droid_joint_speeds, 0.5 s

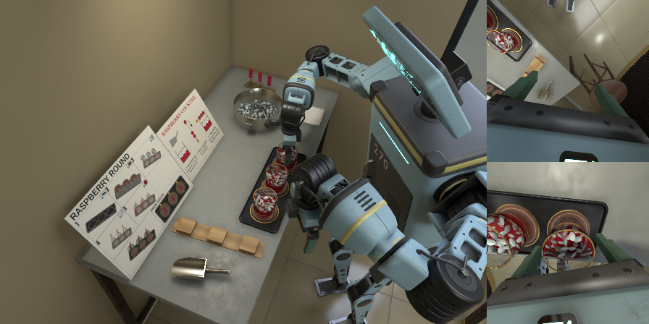R joints 67 73 -71 133 -107 85 74, 307 -315 936, -1 0 -100, -26 -96 0, 102. L joints 124 39 -92 102 109 -97 63, 439 177 1188, 0 0 -100, 1 100 0, 110. Torso joints 499. Base. Camera 688 632 1970, -14 -66 -74, -98 20 1

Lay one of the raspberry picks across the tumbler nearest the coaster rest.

[0.13, 0.04, 0.13, 0.06, 0.21, 0.17, 0.03, 0.18, 0.00, 0.00, 0.00, 0.00, 0.00, 0.00, 0.00, 0.00, 0.000, 0.000, 0.000, 0.000]
